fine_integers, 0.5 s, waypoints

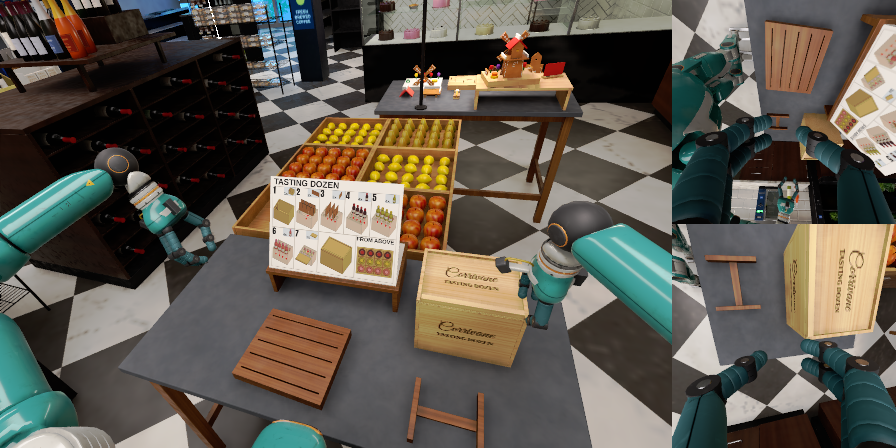R 505 -343 348, 20 2 -98, 98 1 20, 36, tips 0 -27 145, 12 26 147, -12 27 146. L 435 316 427, 1 -49 -87, 100 1 1, 26, tips 0 22 146, 12 -21 147, -12 -21 147. Base. Camera 20 -181 902, 73 31 -61, 31 -94 -11
50455,-34273,34771,21049,21394,2418,3636,0,-2701,14501,1151,2619,14658,-1151,2672,14614,43538,31591,42652,19214,19347,-4998,2557,0,2175,14572,1151,-2092,14675,-1152,-2092,14675,0,0,0

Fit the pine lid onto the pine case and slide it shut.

done
